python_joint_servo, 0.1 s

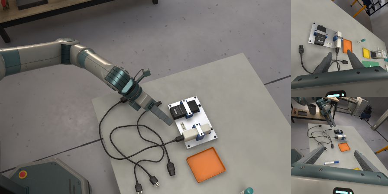R joints 41 40 -6 99 -91 92 -47, 658 -283 291, 33 75 -57, 94 -28 17, 128. L joints 47 33 -47 112 41 -74 -93, 702 101 159, 60 -38 -70, 27 -73 63, 65. Torso joints 739. Camera 532 -347 1199, 10 47 -88, 98 -19 1
right.servo_j([0.714, 0.702, -0.098, 1.727, -1.580, 1.598, -0.828])
right.gripper.move(0.128)
left.servo_j([0.821, 0.574, -0.829, 1.960, 0.708, -1.288, -1.618])
left.gripper.move(0.065)
torso.move(0.739)

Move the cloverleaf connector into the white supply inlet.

finish()
